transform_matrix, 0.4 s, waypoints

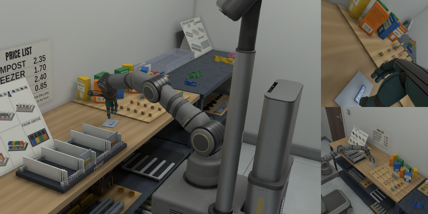R 616 -256 50, 0 0 -100, 23 -97 0, 43, tips 12 11 104, 17 68 105, 3 67 105. Base. Camera -296 1175 757, 39 -85 -36, -90 -44 6
matrix: 0.972 0.235 0.000 0.616 0.235 -0.972 0.001 -0.256 0.001 -0.001 -1.000 0.050; gripper: 0.043; thumb: 0.012 0.011 0.104; index: 0.017 0.068 0.105; middle: 0.003 0.067 0.105
base: 0.000 0.000 0.000

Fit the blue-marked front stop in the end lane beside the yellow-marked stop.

matrix: 0.972 0.234 0.000 0.615 0.234 -0.972 0.001 -0.256 0.001 -0.001 -1.000 0.040; index: 0.017 0.067 0.105; middle: 0.003 0.067 0.106
